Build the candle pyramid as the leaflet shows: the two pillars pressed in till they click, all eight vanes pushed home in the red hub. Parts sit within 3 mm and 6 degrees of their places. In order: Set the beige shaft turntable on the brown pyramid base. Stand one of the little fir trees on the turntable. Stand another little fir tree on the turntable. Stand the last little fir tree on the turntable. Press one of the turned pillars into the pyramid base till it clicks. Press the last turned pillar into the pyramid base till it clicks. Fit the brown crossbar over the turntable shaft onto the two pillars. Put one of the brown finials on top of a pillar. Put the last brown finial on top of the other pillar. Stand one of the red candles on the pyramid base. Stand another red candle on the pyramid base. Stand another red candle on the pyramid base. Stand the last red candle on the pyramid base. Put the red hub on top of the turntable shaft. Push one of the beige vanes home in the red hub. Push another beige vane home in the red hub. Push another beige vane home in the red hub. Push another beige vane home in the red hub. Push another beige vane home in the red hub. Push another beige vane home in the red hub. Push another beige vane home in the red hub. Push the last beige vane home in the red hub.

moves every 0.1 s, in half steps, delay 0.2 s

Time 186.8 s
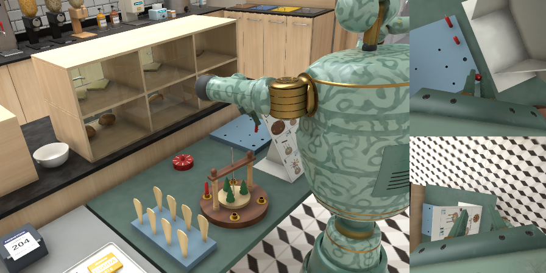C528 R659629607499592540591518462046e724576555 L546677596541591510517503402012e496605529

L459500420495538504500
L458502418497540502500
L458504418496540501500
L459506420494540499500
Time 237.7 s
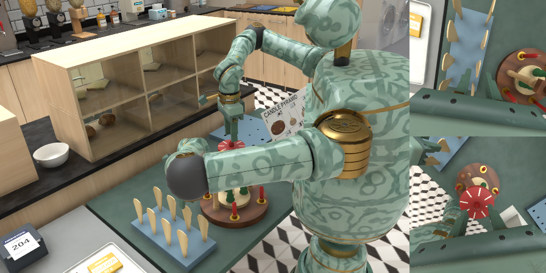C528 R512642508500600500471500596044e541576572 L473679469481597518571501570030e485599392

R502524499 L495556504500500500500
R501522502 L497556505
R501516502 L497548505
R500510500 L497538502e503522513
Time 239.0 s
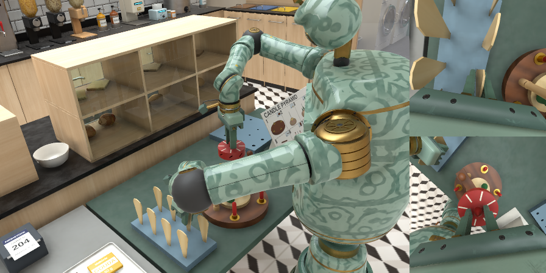C528 R512649507500600500471500596017e539580571 L471698470482597518571500570002e486611397

hold
hold
hold
L501484502
R503500500 L502468499
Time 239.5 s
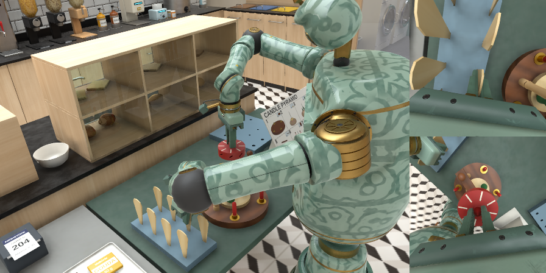C528 R512649507499600500471499596017e539580571 L471698470482597518571500570002e486611397

R503500500498502501500 L502450499
L502442499502500499500
L502448503508496491500
L505460506516492482500
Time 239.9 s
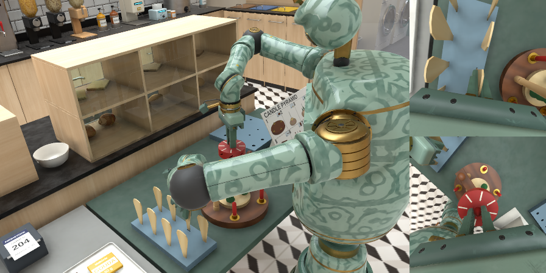C528 R512649507499600500472500596017e540580572 L472691470482597518571500570002e486607396

R500500500 L506468508521490475500
L509466508524490473500
L509464508526490472500
L507464509523490471500
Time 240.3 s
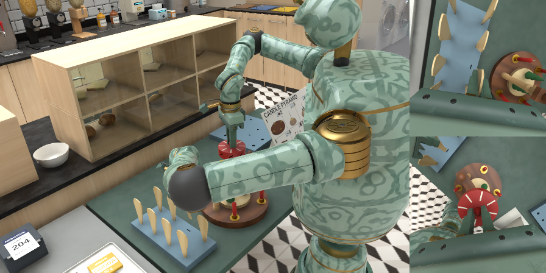C528 R512649507499600500472500596017e540580572 L473683472494596528566483573002e486604390

L507462509522490470500
L510464510521490468500
L509462508521490468500
L509462511521490468500
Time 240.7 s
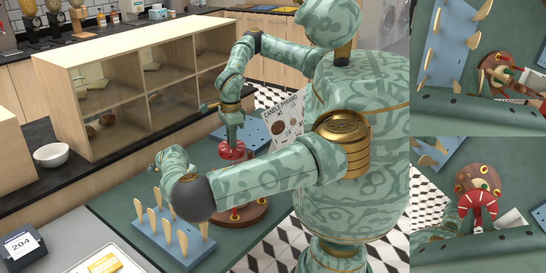C528 R512649507499600500472500596017e540580572 L474675474510589544554458573002e487605384

L510462510518492468500
L512462511518492468500
L512462511517492466500
L512462511517494466500
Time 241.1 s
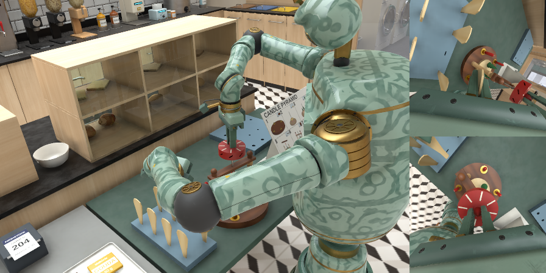C528 R512649507499600500472500596017e540580572 L476667476527578557537438569002e489608380

L510462512515496465500
L511462514515496465500
L515464516515496465500e505530509
L518466519514498463500e507538512
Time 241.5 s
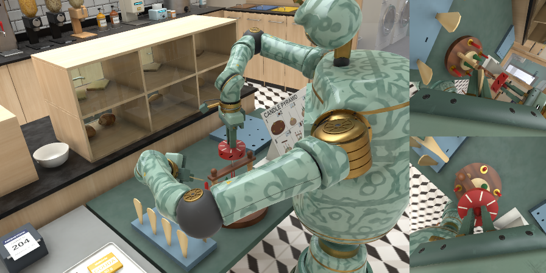C528 R512649507499600500472500596017e540580572 L479658479543560567514422561002e490612380

L520474522513498464500e508544519
L523482525513498464500e509548524
L526492526511500463500e513554526
L526502523511502463500e515560532
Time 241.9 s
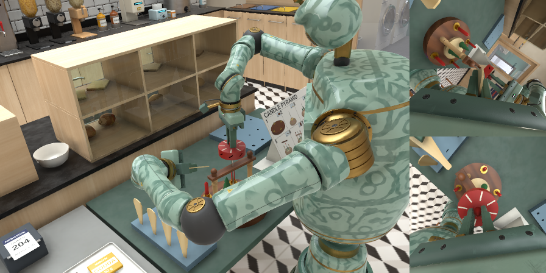C528 R512649507499600500472500596017e540580572 L483653483555541573492416554002e491620383

L525508521511502466500e522566534
L523508520509502470500e527566534
L521506517507502477500e522552528
L517502512503502485500e515532519
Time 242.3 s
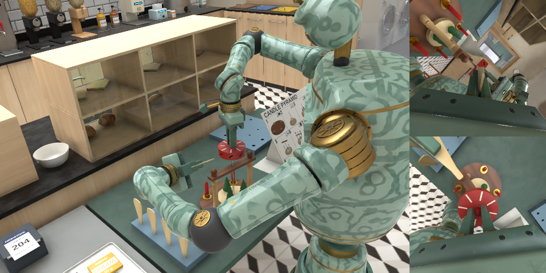C528 R512649507499600500472500596017e540580572 L487654488564521574472417548002e496633390

L509500505502500493500
hold
L500500500500500500500
hold
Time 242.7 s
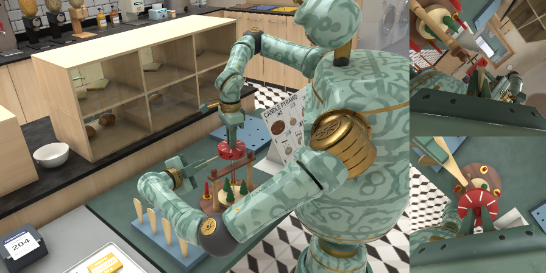C528 R512649507499600500472500596017e540580572 L490654489565515574466418546002e498638392

hold
L505492496503506498500e505508506
L509488493505510496500e508516514
L506492495e509514511
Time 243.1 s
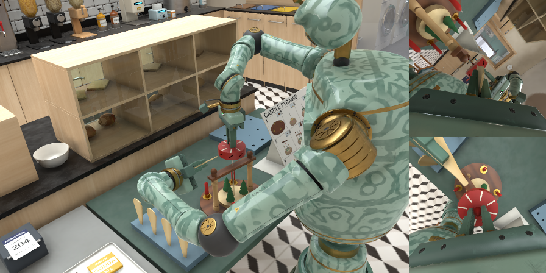C528 R512649507499600500472500596017e540580572 L490654489566515574466418547002e498638392

hold
L502498499
hold
hold
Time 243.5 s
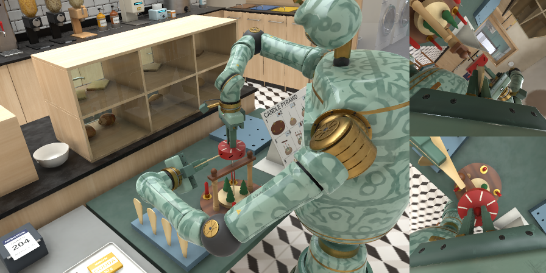C528 R512649507499600500472500596017e540580572 L491653488569512571467418547002e499640394

L504500502
L507500505e507508505
L511500507e511514507
L512500508e511514507
L517498512e509514505
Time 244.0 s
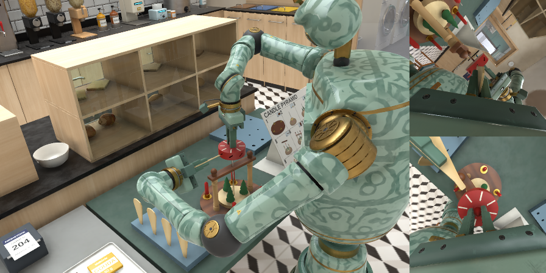C528 R512649507499600500472500596017e540580572 L491653489569512571467418547002e500641395

L520498515e511516507
L522500515501500502500e512518508
L521500514e512516508
L515498509
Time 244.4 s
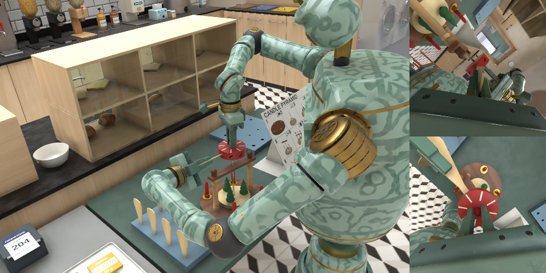C528 R512649507499600500472500596017e540580572 L494653491569513571467418546002e502644396

hold
hold
L504498502502500499528
hold
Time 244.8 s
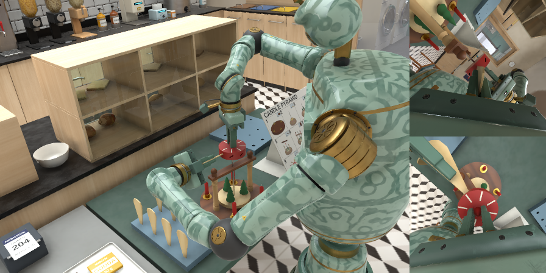C528 R513649508499600500472500596017e540580572 L497653493569513571468418546002e503646396

hold
L500500500
hold
hold
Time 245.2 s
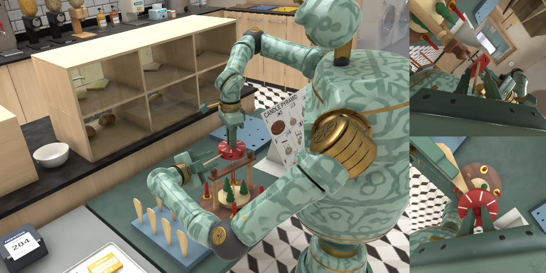C528 R512649507499600500472500596017e540580572 L497653493569512571467417546030e503646397

hold
L498492484
L493484465
L489476445
L486472437500500503500
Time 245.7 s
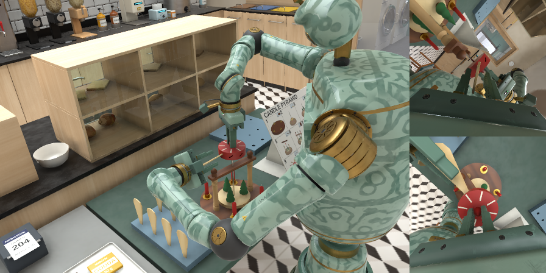C528 R512649507499600500472500596017e540580572 L497652492569512571467417546030e503646396

L489480448498496514500
L491492466498492527500
L494502474498492532500
L496508475497492535500
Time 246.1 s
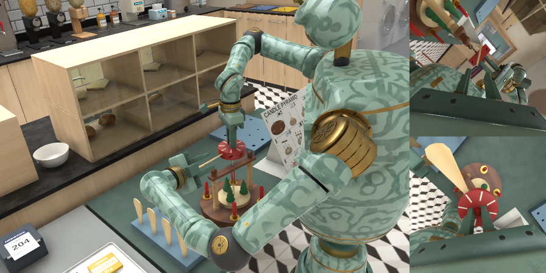C528 R512649507499600500472500596017e540580572 L494648481567515572470416546030e503643385

L496512475496492537500
L496514475494492538500
L496518475493492536500
L496520475493494536500
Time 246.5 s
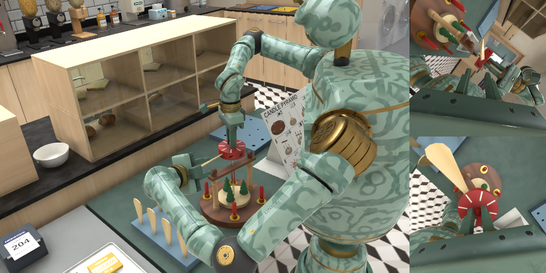C528 R512649507499600500472500596017e540580572 L493649476556533576489412546030e505641377

L498520476493496536500
L500522477492496537500
L498522478490496536500
L498522478489498537500
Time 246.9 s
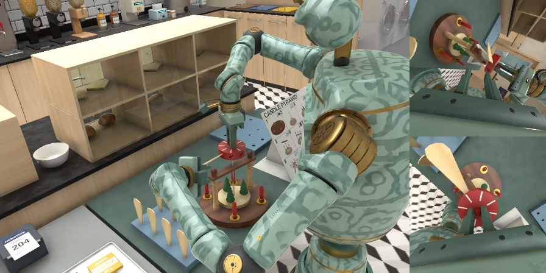C528 R512649507499600500472500596017e540580572 L492653471542549576510414550030e508640369

L498524478487500536500e513500482
L498524478487500536500
L497524480487500536500
L497524480485500535500
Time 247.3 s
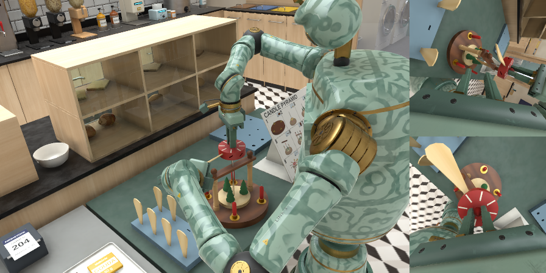C528 R512649507499600500472500596017e540580572 L492658466526564572531424557030e511639364

L498526478483502534500
L499526480483502534500
L498526481483502534500
L496524483481502533500
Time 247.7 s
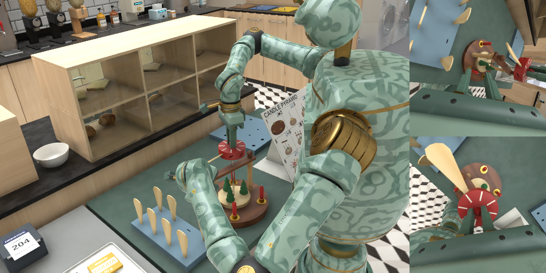C528 R512649507499600500472500596017e540580572 L491664461506576564551442564030e514638360

L496524483481504533500
L496526483479504532500
L496526483478504530500
L496526485478504530500
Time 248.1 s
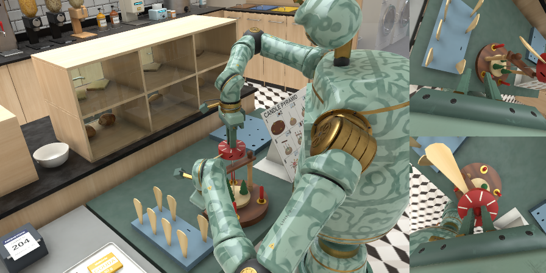C528 R512649507499600500472500596017e540580572 L490669458490583555562462568030e514639360

L497524490478504527500
L494522492479502525500
L493518495484502518500
L496516498490502513500
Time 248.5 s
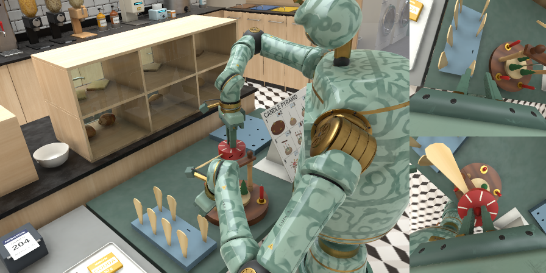C528 R512649507499600500472500596017e540580572 L489674455473586543570487570030e515641362

L500510500495500507500
hold
hold
hold
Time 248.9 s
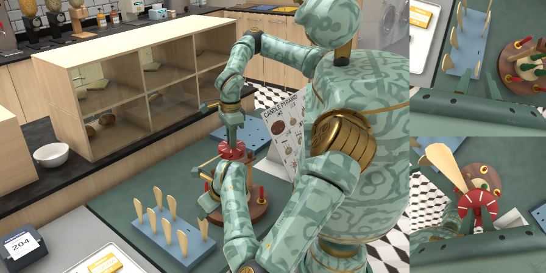C528 R512649507499600500472500596017e540580572 L488678454465586536571500570030e515644364

L497514502
L494532505
L492546509499500498500
L490554510
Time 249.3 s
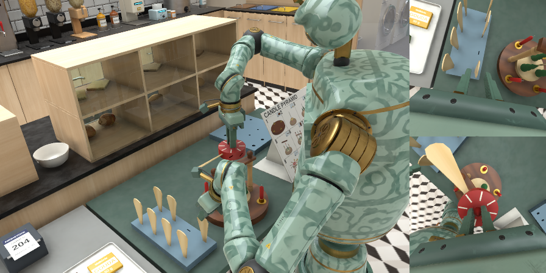C528 R512649507499600500472500596017e540580572 L488679455464586536571500570030e516644365

L489556512
L490556510
L493548508
L495538507
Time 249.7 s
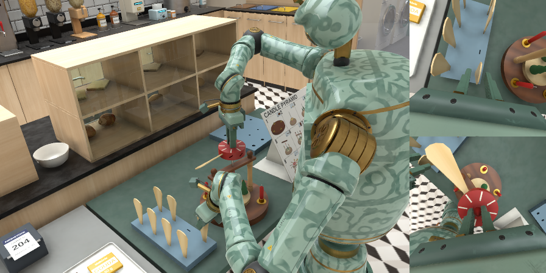C528 R512649507499600500472500596017e540580572 L485690457465587535571500570030e518648367

L497522502
hold
hold
hold
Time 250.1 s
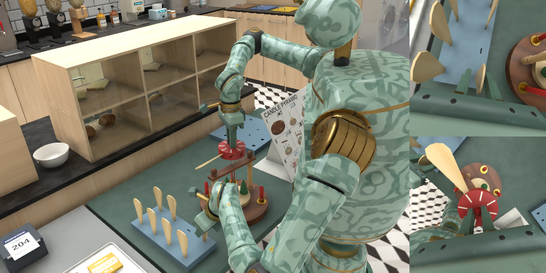C528 R512649507499600500472500596017e540580572 L484698458465587535571500570030e520651369

L501498502500500500470
hold
hold
hold
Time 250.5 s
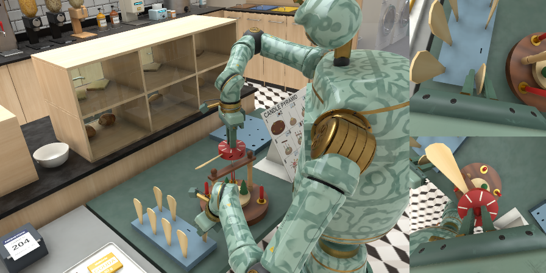C528 R512649507499600500472500596017e540580572 L484698458465587535571500570003e520651369

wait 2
R500500500500510500500 L500484500
R500500500500522500500 L502468499
R501500502500530500500 L502450499
R501500502500530500500 L501442502502500499500
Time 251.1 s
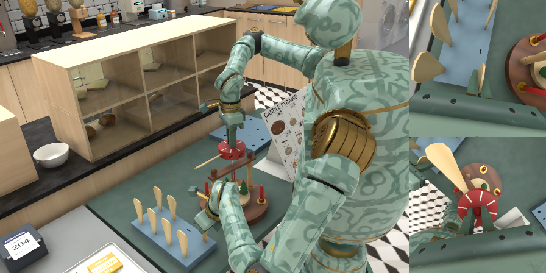C528 R512649507499600500477500597017e540580572 L484696458465587535571500570002e520651369

R502500499500530500500 L502446503508498491500
R502500499500532500500 L502458503517494483500
R500500500499534498500 L502462506524490476500
R501500502499534498500 L501460507526490474500
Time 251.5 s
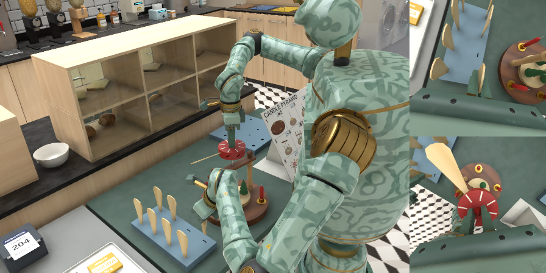C528 R512649507499600500499500600017e540581572 L485685459468587538570495571002e517648368

R501498502500534500500 L500458510526490472500
R502498499500532500500 L500460510526490472500
R502498499500532500500e500512503 L499460511523490471500
R500500500500530500500 L497460512522492470500
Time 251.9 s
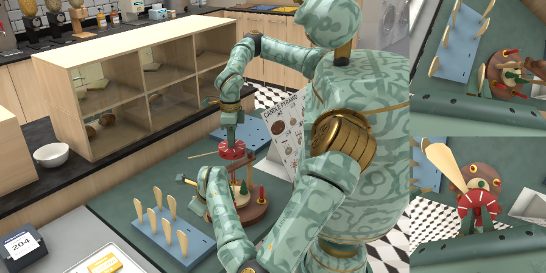C528 R512649508499600500523500597017e540582573 L485677460481584552561469573002e516644364

R500500500500528500500 L497460515522492470500
R500498500500526500500 L494460515521492468500
R502498499500516500500 L494462518519494467500
L492462522518494468500
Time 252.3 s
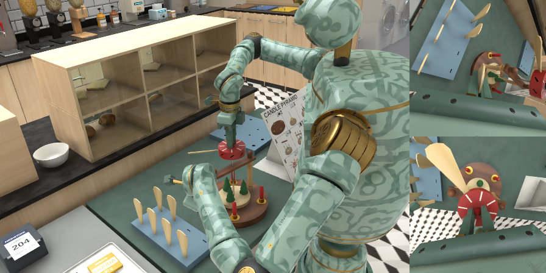C528 R512649508499600500546500589017e540585573 L484668463497576565545443569002e513640363

L492464525518494468500
L493466526517494466500
L494470531515496465500
L496472534515496465500
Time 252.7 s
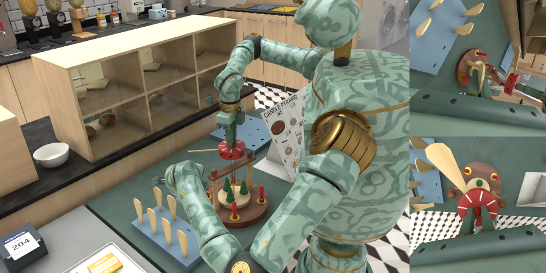C528 R512649508499600500548500588017e540585573 L482660468511566574526426562002e510639366

L500476536514498466500
L504480537514498466500
L508486539513498464500
L513490538511498463500
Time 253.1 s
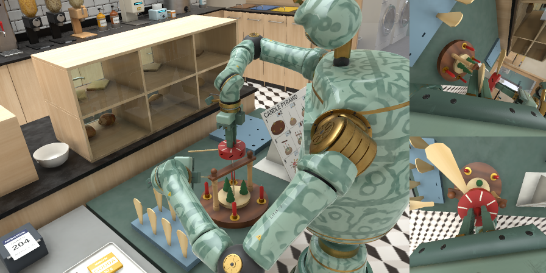C528 R512649508499600500548500588017e540585573 L482655476525554580504417555002e507640372

L517492537508500463500
L519496536508502465500
L519498533508502468500
L521500529506502469500
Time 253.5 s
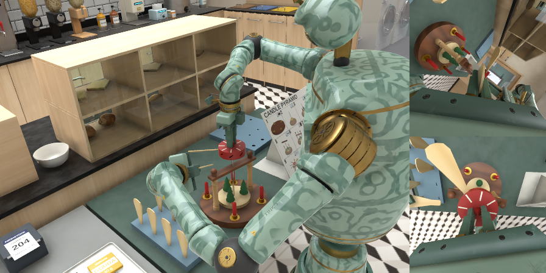C528 R512649508499600500548500588017e540585573 L484654483536542583484415550002e506642378

L520500525506502475500
L516502520505502483500
L510502512501502492500
hold
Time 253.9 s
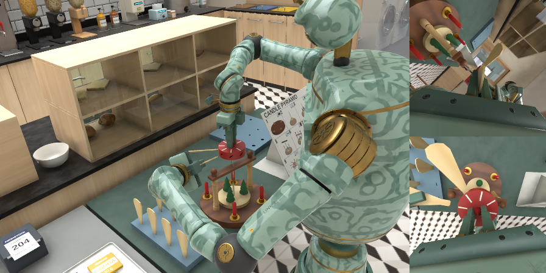C528 R512649508499600500548500588017e540585573 L488654489545530584468418546002e506645384

hold
hold
L507500502500498500500
L512502506500496500500
L513502507
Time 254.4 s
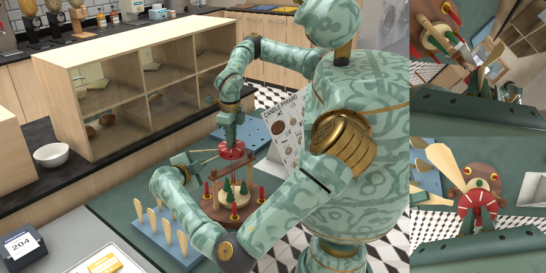C528 R512649508499600500548500588017e540585573 L489654490546529584466418547002e506646386

L512500508
L516498513
L520498515e507510509
L522498515
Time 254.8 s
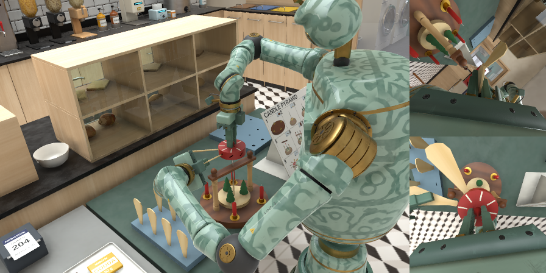C528 R512649508499600500548500588017e540585573 L491655491545529585465418546002e507647385

L522498515
hold
hold
L504498502
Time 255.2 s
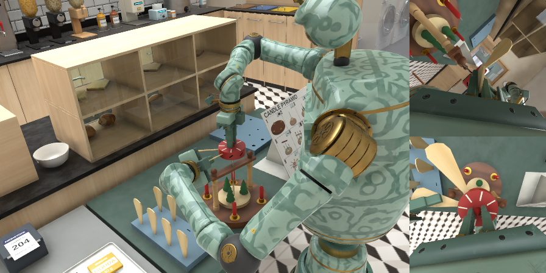C528 R513649508500600500548500588017e540585573 L495655495545529585465418546002e508649387

hold
L504498502500500500528
hold
hold
hold
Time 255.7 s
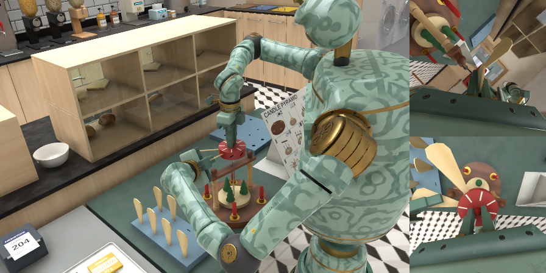C528 R512649508500600500548500588017e540585573 L496654495545529585465418546020e508649387

hold
hold
L498492484
L493484465
L489474445
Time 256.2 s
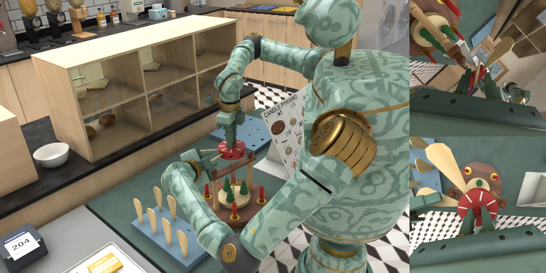C528 R512649508499600500548500588017e540585573 L496654495545529585465418546030e508649387

L487470436500500503500
L486478444498500514500
L487490454496498527500
L486500460492498535500
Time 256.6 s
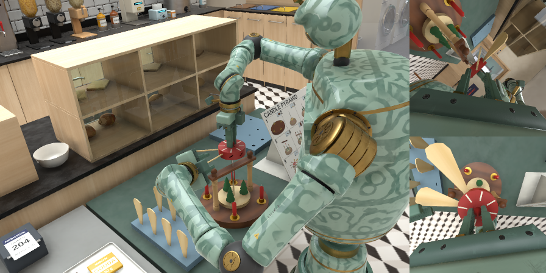C528 R512649508499600500548500588017e540585573 L493649484544530585466418546030e508646379

L486504460492498537500
L485506458492498537500
L486512460490500536500
L486516460489502537500
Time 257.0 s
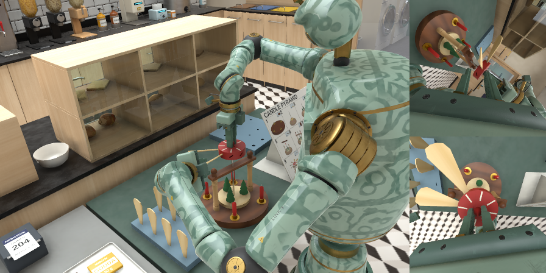C528 R512649508500600500548500588017e540585573 L490650474531546583489415551030e509640368

L484516461489502537500
L484518461487502536500
L484520461486502534500
L484520461485504535500
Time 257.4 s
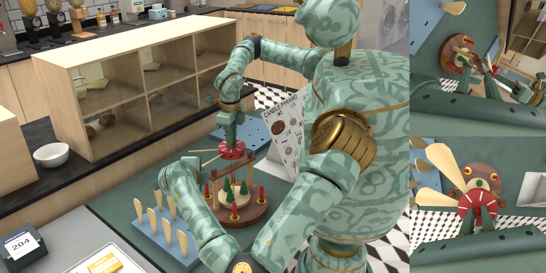C528 R512649508500600500548500588017e540585573 L487653467520557580510418556030e511638363

L484520461485506535500e514494479
L484522461483506534500
L486524463481506533500
L486524463481506533500
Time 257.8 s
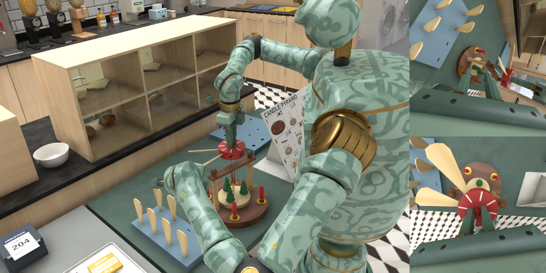C528 R512649508500600500548500588017e540585573 L483658458505570571533431565030e514635357

L486526463481508533500
L484526464479508532500
L484528464478508530500
L484528467478508530500
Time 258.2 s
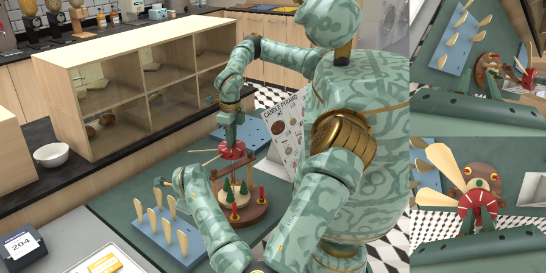C528 R512649508499600500548500588017e540585573 L480663451492578562550449570030e516633353

L484530467477510529500
L485532468476510527500
L485532471476510527500
L487532477474508526500
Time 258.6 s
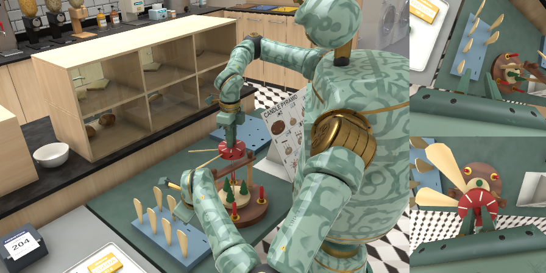C528 R512649508499600500548500588017e540585573 L476670443477584549564475573030e518633351

L489530483478508523500
L491526492483506517500
L495522497489504509500
L497512500495502504500
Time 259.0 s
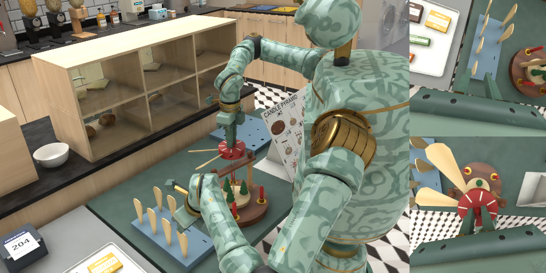C528 R512649508499600500548500588017e540585573 L473675440467586538571496571030e519634352

L500504500498500501500
hold
hold
L497514502
